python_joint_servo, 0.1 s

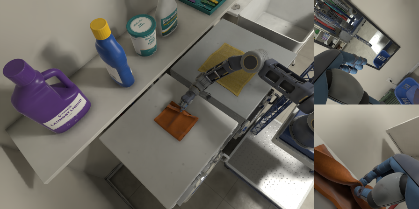R joints 105 86 27 69 62 67 -146, 418 -672 39, 72 0 -69, 69 0 72, 0, tips 12 34 103, 14 47 105, 5 38 53, -8 36 47. L joints -14 -8 36 49 -25 111 36, 387 -51 776, 0 0 -100, -100 0 0, 81, tips 13 10 103, 18 -89 104, 3 -89 105, -11 -90 102. Torso joints 653. Camera 798 -367 1087, -26 -37 -89, -68 73 -10
right.servo_j([1.827, 1.502, 0.474, 1.202, 1.082, 1.161, -2.557])
right.gripper.move(0.000)
right.move_thumb(0.012, 0.034, 0.103)
right.move_index(0.014, 0.047, 0.105)
right.move_middle(0.005, 0.038, 0.053)
right.move_ring(-0.008, 0.036, 0.047)
left.servo_j([-0.247, -0.141, 0.621, 0.853, -0.430, 1.932, 0.630])
left.gripper.move(0.081)
left.move_thumb(0.013, 0.010, 0.103)
left.move_index(0.018, -0.089, 0.104)
left.move_middle(0.003, -0.089, 0.105)
left.move_ring(-0.011, -0.090, 0.102)
torso.move(0.653)

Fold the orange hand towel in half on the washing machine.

right.servo_j([1.827, 1.502, 0.474, 1.201, 1.081, 1.162, -2.556])
right.gripper.move(0.001)
right.move_thumb(0.014, 0.041, 0.100)
right.move_index(0.016, 0.038, 0.101)
right.move_middle(0.005, 0.038, 0.055)
right.move_ring(-0.008, 0.034, 0.050)
